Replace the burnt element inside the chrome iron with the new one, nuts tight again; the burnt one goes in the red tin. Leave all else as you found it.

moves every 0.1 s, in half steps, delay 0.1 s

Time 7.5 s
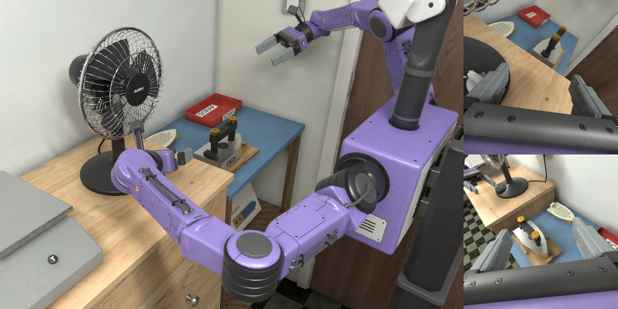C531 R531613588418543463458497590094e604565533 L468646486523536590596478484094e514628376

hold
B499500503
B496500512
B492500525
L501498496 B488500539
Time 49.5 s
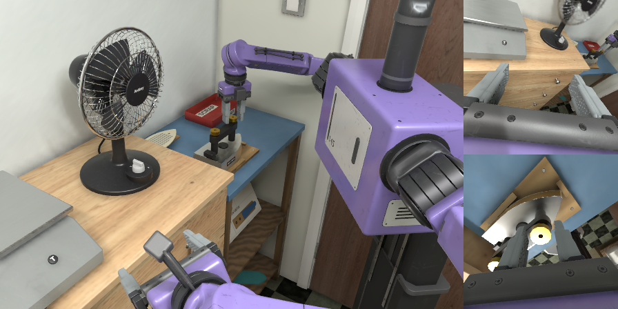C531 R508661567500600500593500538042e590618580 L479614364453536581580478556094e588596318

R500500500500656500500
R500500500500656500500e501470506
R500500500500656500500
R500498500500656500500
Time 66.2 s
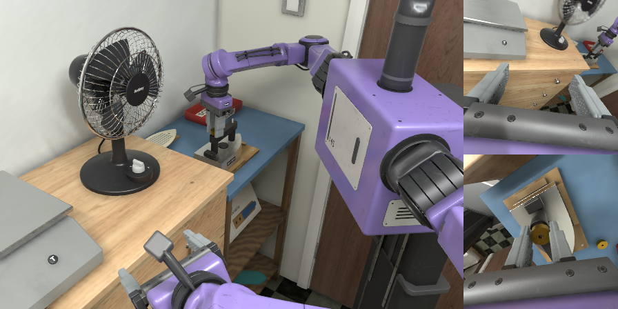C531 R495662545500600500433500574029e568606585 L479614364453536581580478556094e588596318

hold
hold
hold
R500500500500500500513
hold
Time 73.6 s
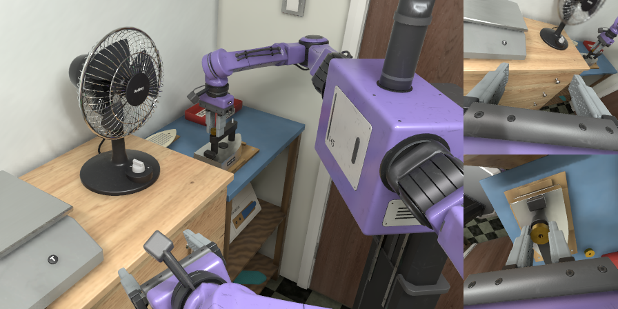C531 R495661545500600500419500559027e568606585 L479614365453536581580478556094e588596318

hold
hold
R500500500500500500515
hold
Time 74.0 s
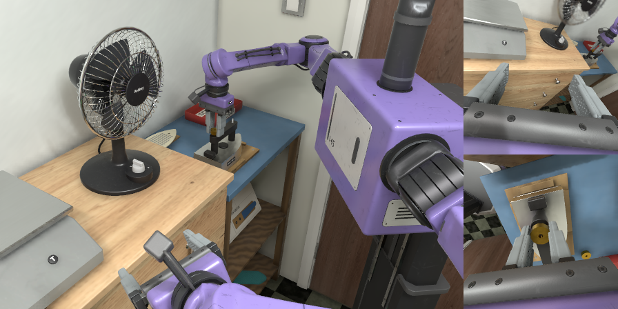C531 R495661545500600500417500556027e568606585 L479614364453536581580478556094e588596318

hold
hold
R500500500500508500500
R500500500500546500500
R500500500500592500500
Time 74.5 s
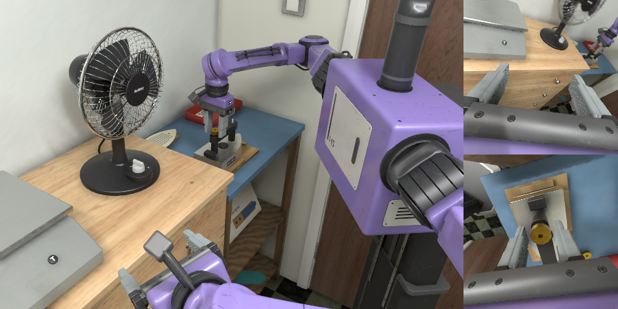C531 R495661545500600500418500558042e568606585 L479614364453536581580478556094e588596318

R500500500500628500500
R500500500500646500500
R500500500500652500500
R500500500500656500500
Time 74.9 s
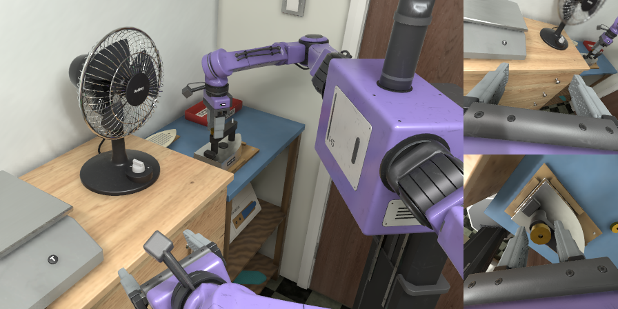C531 R495661545500600500469500595042e568605585 L479614364453536581580478556094e588596318

R500500500500656500500
R500500500500656500500
R500500500500656500500
R500500500500656500500
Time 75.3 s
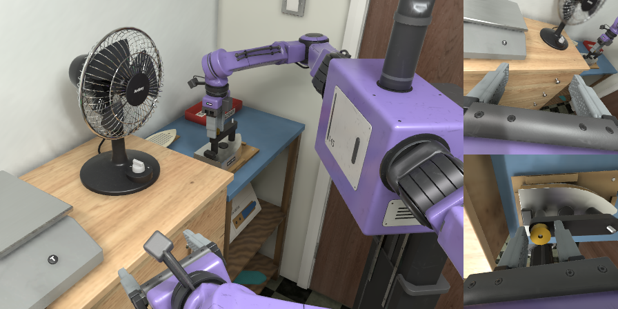C531 R495661545500600500549500587042e568604585 L479614364453536581580478556094e588596318

R500500500500656500500
R500500500500656500500
R500498500500656500500
R500500500500658500500
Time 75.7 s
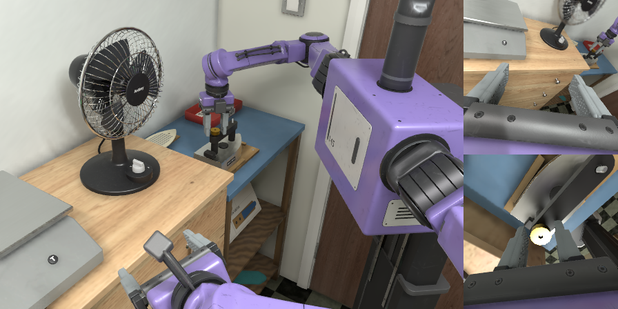C531 R495661545500600500597500522042e568604585 L479614364453536581580478556094e588596318

R500500500500658500500
R500500500500658500500
R500500500500656498500
R500500500500656498500
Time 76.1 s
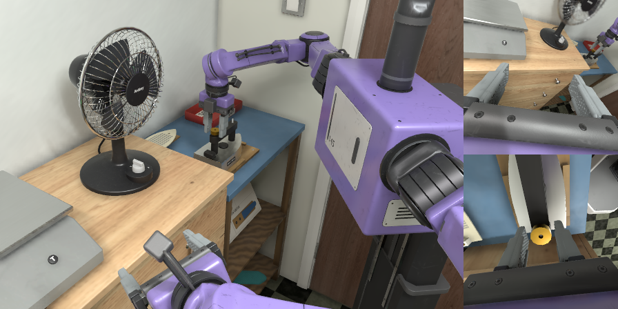C531 R495661545500600500582500442042e568603585 L479614364453536581580478556094e588596318

R500500500500656500500
R500500500500656500500
R502500500500656500500
R502500500500656500500
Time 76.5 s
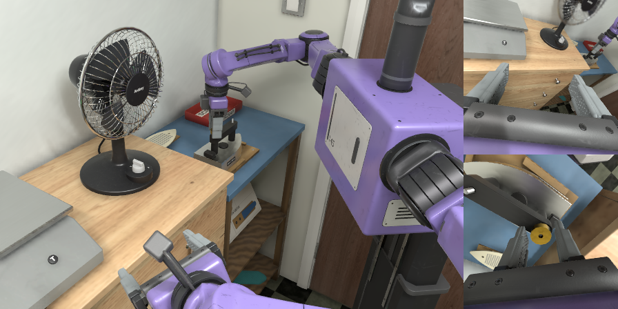C531 R495661545500600500512500401042e568602585 L479614364453536581580478556094e588596318

R500500500500656500500
R500500500500658500500
R500500500500658500500
R500498500500650500500
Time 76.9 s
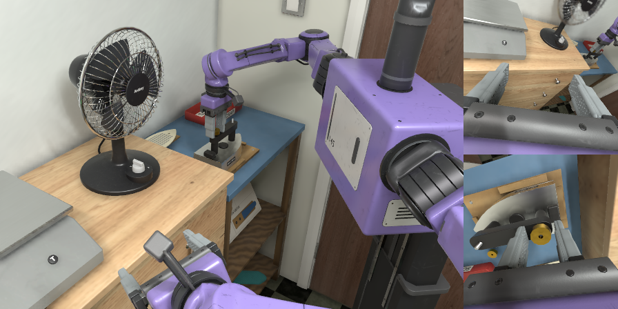C531 R495661545500600500435500424042e568601585 L479614364453536581580478556094e588596318

R500500500500618500500
R500500500500580500500
R500500500500544500500
hold
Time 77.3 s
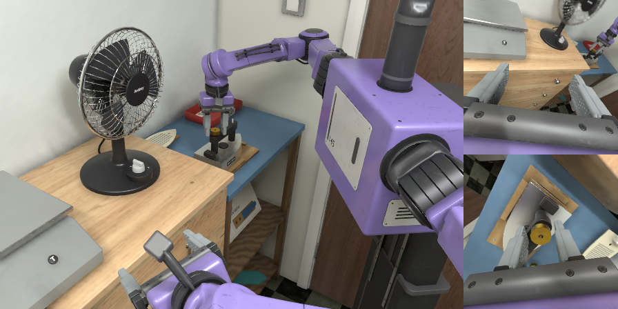C531 R495661545500600500403500476042e568601585 L479614364453536581580478556094e588596318

hold
R500500500500502500460
R500500500500500500460
R500500500500500500463
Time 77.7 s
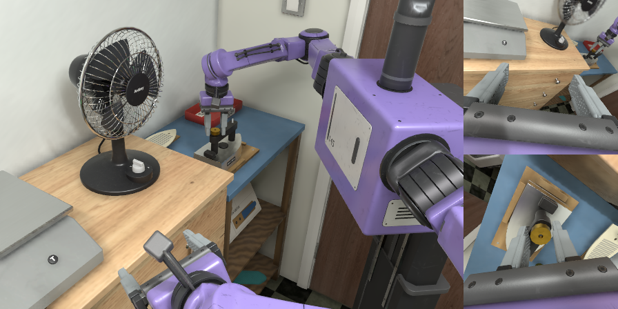C531 R495661545500600500402500481027e568601585 L479614364453536581580478556094e588596318

hold
R500500500500492500500
R500500500500454500500
R500500500500408500500
R500500500500372500500
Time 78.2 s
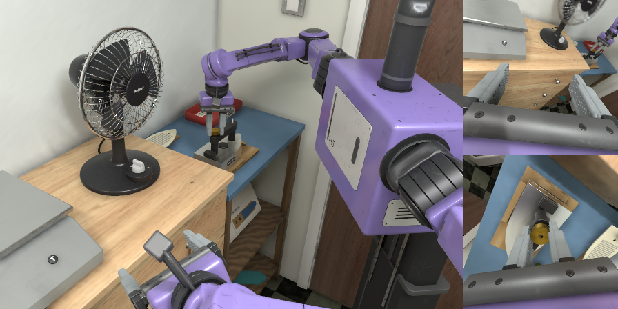C531 R495661545500600500403500476027e568601585 L479614364453536581580478556094e588596318

R500500500500354500500
R500500500500346500500
R500500500500344500500
R500500500500344500500
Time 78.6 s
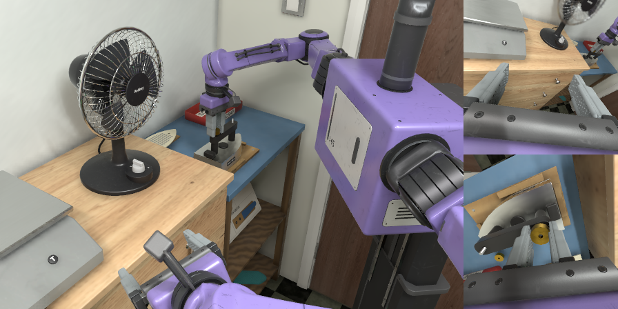C531 R495661545500600500442500418027e568602585 L479614364453536581580478556094e588596318

R500500500500344500500
R500500500500344500500
R500500500500342500500
R500500500500342500500
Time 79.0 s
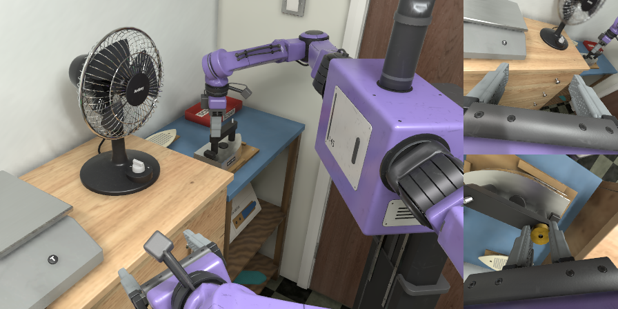C531 R495661545500600500521500402027e568602585 L479614364453536581580478556094e588596318

R500500500500342500500
R500500500500344500500
R500500500500344500500
R500500500500344500500
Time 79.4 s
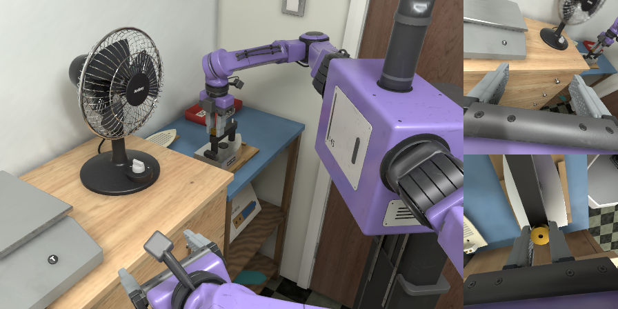C531 R495661545500600500587500451027e568603585 L479614364453536581580478556094e588596318

R500500500500342500500
R500500500500342500500
R500500500500342500500
R500500500500344500500
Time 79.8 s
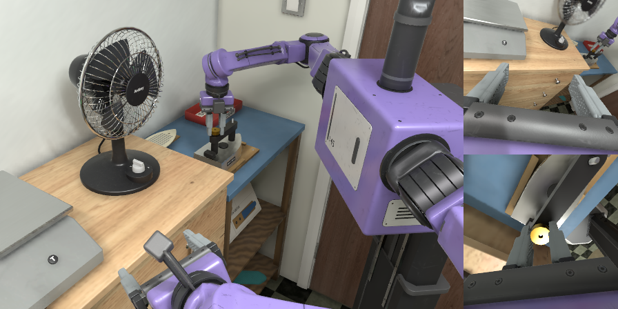C531 R495661545500600500595500531027e568604585 L479614364453536581580478556094e588596318

R500500500500344500500
R500500500500344500500
R500500500500344500500
R500500500500344500500
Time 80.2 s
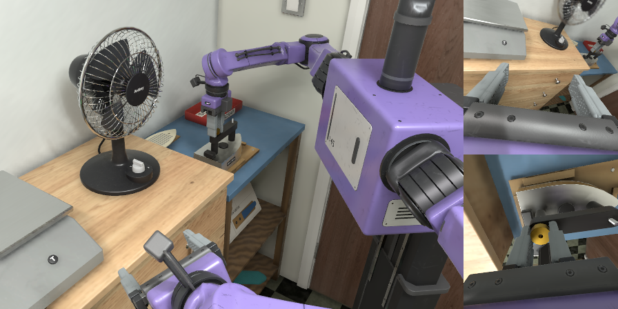C531 R495661545500600500541500591027e568605585 L479614364453536581580478556094e588596318

R500500500500342500500e502498502
R500500500500342500500
R500500500500348500500
R500500500500382500500
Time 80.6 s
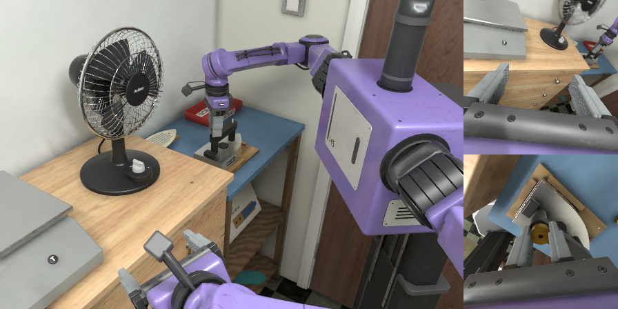C531 R495661545500600500460500592027e568605585 L479614364453536581580478556094e588596318

R500500500500420500500
R500500500500458500500
R500500500500480500500
hold
